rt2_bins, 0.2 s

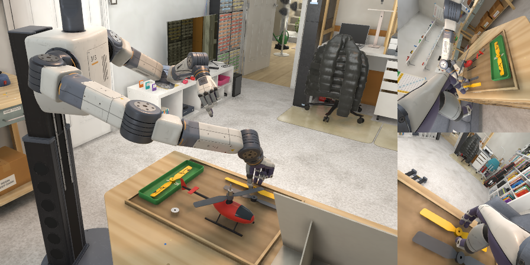R 709 -121 860, 0 0 -100, 47 88 0, 30, tips 15 24 125, 24 69 125, 6 69 125, -10 41 66, -21 39 60. L 524 90 1020, 40 -13 -91, -11 98 -19, 16, tips 15 -25 124, 15 -69 125, 7 -43 73, -10 -41 65, -21 -39 59. Base. Camera 669 -1157 1521, -14 90 -42, 99 16 3

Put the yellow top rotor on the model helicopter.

0 128 128 120 128 127 126 176 128 128 128 128 128 128 128 128 128 128 128 128 128 128 128 128 128 128 128 128 128 212 128 128 128 128 128 128 128 128 128 128 128 128 128 128 128 128 128 128
